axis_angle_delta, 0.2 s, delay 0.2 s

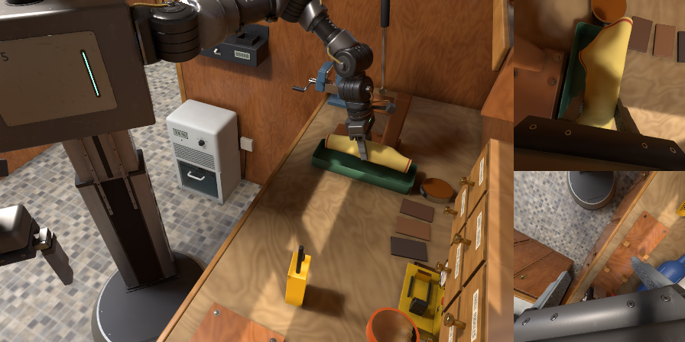R 526 -37 370, 0 0 -100, 0 100 0, 110. L 160 770 98, 25 24 -94, 69 -72 0, 48. Camera 844 186 785, -70 23 -68, 32 95 -1

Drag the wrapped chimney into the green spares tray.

right position: 0.0 0.0 0.0; rotation: 0.20 0.07 -0.98 0.1
left position: -0.5 0.5 -4.5; gripper: 4.4
